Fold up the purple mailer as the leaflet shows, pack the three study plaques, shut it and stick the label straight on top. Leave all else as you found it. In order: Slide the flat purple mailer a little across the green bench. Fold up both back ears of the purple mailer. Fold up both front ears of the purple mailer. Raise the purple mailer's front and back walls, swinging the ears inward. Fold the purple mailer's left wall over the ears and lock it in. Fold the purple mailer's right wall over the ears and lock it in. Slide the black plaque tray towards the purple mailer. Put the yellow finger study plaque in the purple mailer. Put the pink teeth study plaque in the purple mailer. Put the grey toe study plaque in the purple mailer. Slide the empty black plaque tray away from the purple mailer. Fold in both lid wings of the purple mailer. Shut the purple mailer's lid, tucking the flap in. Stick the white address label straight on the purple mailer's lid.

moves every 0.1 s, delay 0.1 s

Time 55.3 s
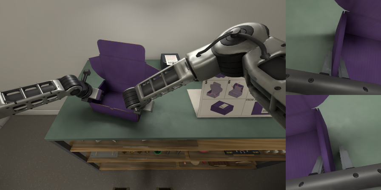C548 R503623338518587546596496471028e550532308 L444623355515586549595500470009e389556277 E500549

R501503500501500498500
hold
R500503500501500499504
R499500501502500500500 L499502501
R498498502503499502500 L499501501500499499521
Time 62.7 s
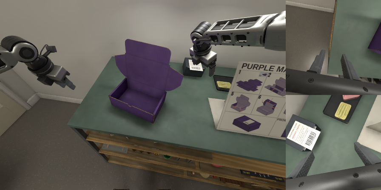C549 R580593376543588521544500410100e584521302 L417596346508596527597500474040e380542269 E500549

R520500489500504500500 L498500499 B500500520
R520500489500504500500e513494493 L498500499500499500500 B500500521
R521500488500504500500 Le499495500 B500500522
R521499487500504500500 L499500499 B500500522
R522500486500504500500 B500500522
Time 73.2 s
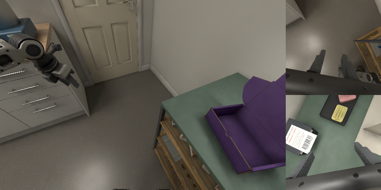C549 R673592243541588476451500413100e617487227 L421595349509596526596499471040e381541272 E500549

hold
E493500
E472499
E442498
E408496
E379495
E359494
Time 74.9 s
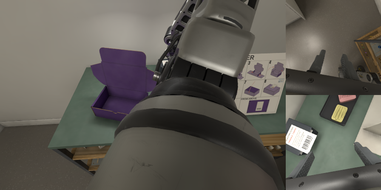C546 R552593396537588530563500423100e547488338 L362596199479596517561499579040e420542134 E431546

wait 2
R514509506500507502493
R527519513499514503487
R533524516498517504500
R533523516498517504494
R533521515499516504500
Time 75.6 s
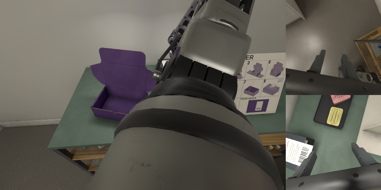C546 R561600400538590522550500413087e549496341 L362596198479596517561499579040e420542134 E431546

R533521515499516503493
R533522515499517503500
R532523516499517503494
R531521515499515503500
R529519514499514503500
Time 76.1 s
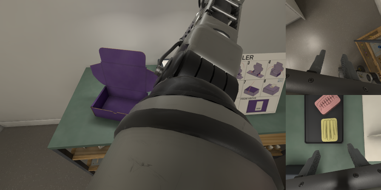C546 R577611407537592510524500403068e552515348 L362596198479596517561499579040e420542134 E431546

R519512511500510502500
R506505506501504501500
hold
hold
R501499501
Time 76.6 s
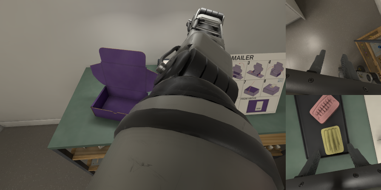C546 R586618412534594502507500400068e548529352 L362596198479596517561499579040e420542134 E431546

hold
R501503500
R500514501500501500500
R498523502500502500500
R497523501
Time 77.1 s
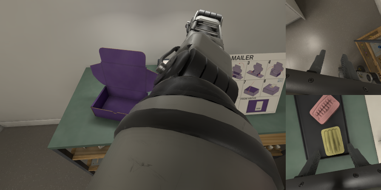C546 R587620412534594502506500400068e547532352 L362596199479596517561499579040e420542134 E431546

R497516499
R493507495
R487502489
R479501481500499501500
R474501476499497502500
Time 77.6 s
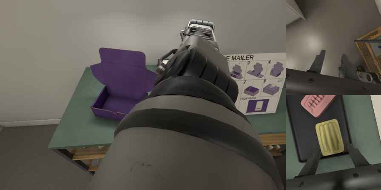C546 R583627410534594502505500400068e546534353 L362596198479596517561499579040e420542134 E431546

R470501476499496503500
R469501478500496503500
R468500481500497503500
R466500483499497503500
R465500486499497502500
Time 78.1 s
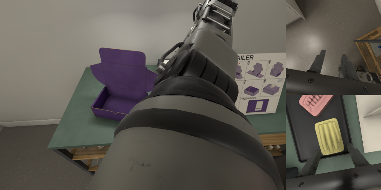C546 R568627399530595504512500401068e552520349 L362596198479596517561499579040e420542134 E431546

R464501488499497502500e502496498
R464501491499497503500
R463501492499496503500
R464501492499496502500
R463501491499497502500
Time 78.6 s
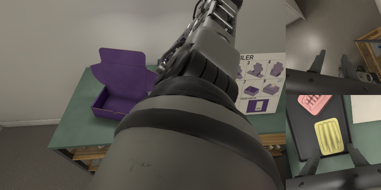C546 R549627393526596505518500402068e552518349 L362596198479596517561499579040e420542134 E431546

R463501492499497503500
R463501492499497503500
R463501492500496502500
R466501492500496502500
R475500494
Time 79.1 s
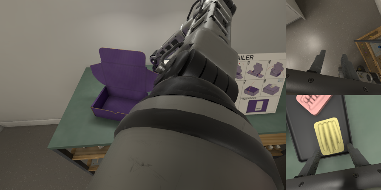C546 R529627389522597506524500403068e550520350 L362596198479596517561499579040e420542134 E431546

R485500497499499501500
R493500499
hold
hold
R519500505500499500500
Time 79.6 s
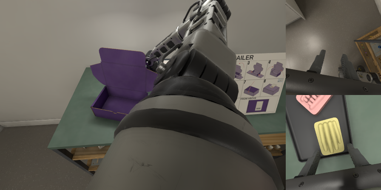C546 R522627387520598505526500403068e549522351 L362596198479596517561499579040e420542134 E431546

R536499510500498500497
R530499509
R511499503500499501497
R501500500
R500500500500500500497
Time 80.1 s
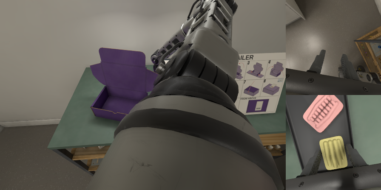C546 R532627390520598506528500404062e550519350 L362596198479596517561499579040e420542134 E431546

hold
R500500500500500500497
hold
R500500500500500500497
hold
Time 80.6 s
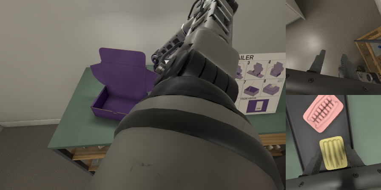C546 R532627390520598506528500404056e551518350 L362596198479596517561499579040e420542134 E431546

R500498500500500500497
R498490499
R498478498
R506465495500500501500e515476486
R514455490499500503500
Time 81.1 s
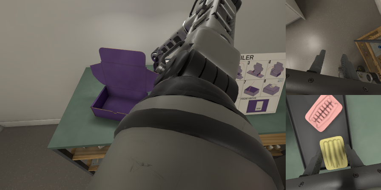C546 R531622389520598506528500404054e552516348 L362596198479596517561499579040e420542134 E431546

R515451486499499503500
R511451483499498502500
R505451481499498502500
R501451479499497502500
R496452477499496501500
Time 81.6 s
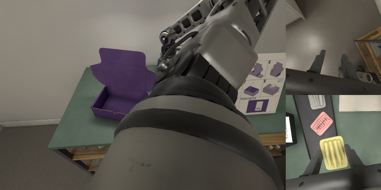C546 R537597382515599505530501405054e562497334 L362596198479596517561499579040e420542134 E431546

R491453475499495501500
R485455474499495500500e511484470
R482458472499494500500e517497474
R477461471499494500500e521510482
R474464471500493500500e517512489
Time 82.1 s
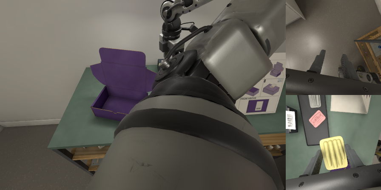C546 R531573368514599506539500408054e569488318 L362596198479596517561499579040e420542134 E431546

R470468470500492500500e506504495
R466473469499492500500
R460483470499491501500
R455494472499489501500
R453507477499488501500
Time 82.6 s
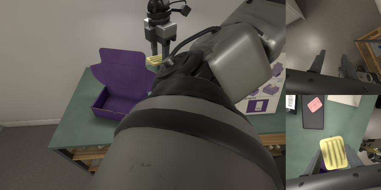C546 R515557353512599508552500414054e571489316 L362596198479596517561499579040e420542134 E431546

R453519483499486501500
R454528490499485501500
R455533494500485500500
R456536498500484500500
R458536500501484500500e458530541
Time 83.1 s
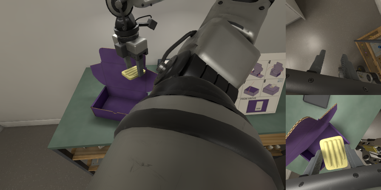C546 R491567344510599510572500430054e555493336 L362596198479596517561499579040e420542134 E431546

R464533502502486500500e462530532
R469529503502487500500e466525523
R471527504502488500500e465513515
R471528504502488499500e456493506
R469530505503487499500e450487502
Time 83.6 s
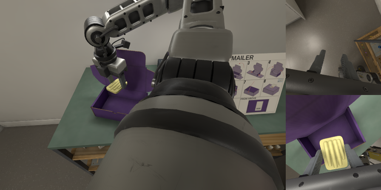C546 R473584345509598516587500451054e534505351 L362596198479596517561499579040e420542134 E431546

R465533505503484500500e446493500
R463536507503483500500
R471529505503487500500
R486514502
R496503501500498501500
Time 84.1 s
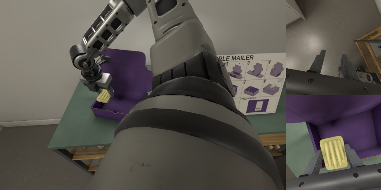C546 R457600348507597523597499475054e507502351 L362596198479596517561499579040e421542134 E431546

hold
R500500501500500501500
R500500500
hold
hold
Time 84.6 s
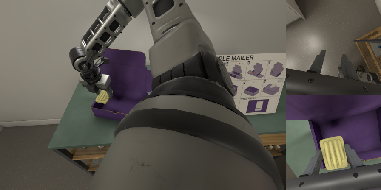C546 R456601348505597524597500477054e507502351 L362596198479596517561499579040e420542134 E431546

hold
R500520500
R500540500
R500547500
R500540500
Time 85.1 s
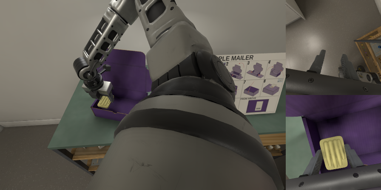C546 R456612348506597524597500477054e502505351 L362596198479596517561499579040e420542134 E431546

R500530500
R500522500
R499517499
R500514500500499500506
R500508500
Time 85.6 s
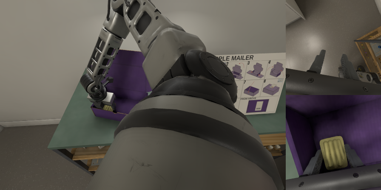C546 R456626348506597524597500477054e493514351 L362596198479596517561499579040e420542134 E431546

hold
hold
hold
hold
hold
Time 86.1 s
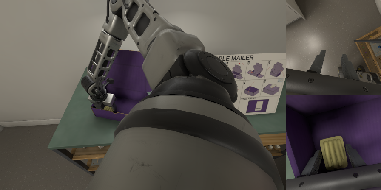C546 R456627348505597524597500478060e492515351 L362596198479596517561499579040e420542134 E431546

hold
R500498500
R500489500
R500476500
R500460500
R503451500499500500500
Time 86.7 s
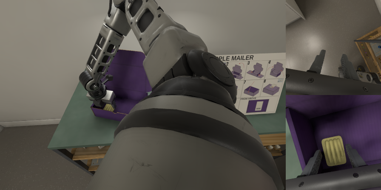C546 R456620348505597524597500478060e494512351 L362596198479596517561499579040e420542134 E431546

R518457500495501501500
R533469499491501502500
R537478497491501502500
R532482496492500501500e557509500
R527484496493500500500e540495493
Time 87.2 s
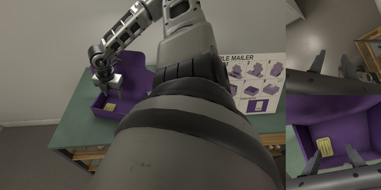C546 R468601347502599513597501477060e522506354 L362596198479596517561499579040e420542134 E431546

R528482496493500500500e530476485
R535477497493501501500e530460474
R540473497492501502500
R543469497492501502500
R544467497493501501505
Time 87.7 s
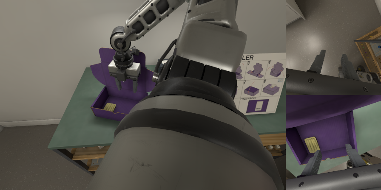C546 R486589345499600499597501476060e542494343 L362596198479596517561499579040e420542134 E431546

R544466498495501500500
R544465499497502500504e546495455
R545465503501502499500e550509456
R545468508505503498504e547519459
R545481520508506496500e537525470
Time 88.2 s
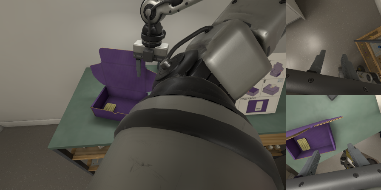C546 R509571345497600496596502472074e567488319 L362596198479596517561499579040e420542134 E431546

R544496531510509495504e528530483
R539513537508510495500e520532497
R534524539506511496505e509524507
R530531539503510497500e501514513
R529533538502510498504e497510515
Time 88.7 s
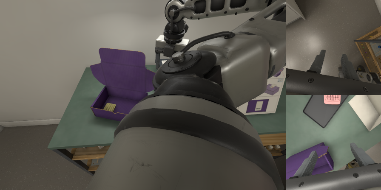C546 R529575362503600508590501457082e581502311 L362596198479596517561499579040e420542134 E431546

R527535537501509498500
R526536537501509498500
R525537537501508499500
R524538536502508499500
R523540535502507498500
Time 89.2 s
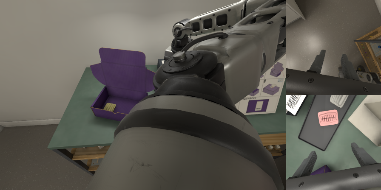C546 R543594380505600507582500443086e579509321 L362596198479596517561499579040e420542134 E431546

R521541534503506498500e488521525
R519543533505505496500e485522526
R516541530506503495500e482520526
R510526520504501496500
R504509509
